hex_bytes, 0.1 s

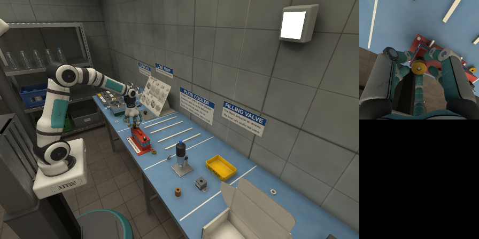R -331 670 1059, 0 100 1, 18 1 -98, 43, tips 0 -30 147, 28 -9 146, 17 23 146, -17 24 146, -28 -10 146. Base. Camera 786, 0 51 86, 100 0 0

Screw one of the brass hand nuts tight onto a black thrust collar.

8048008018027FC57DB9180080080080080080080680C809800800800800800800800800800
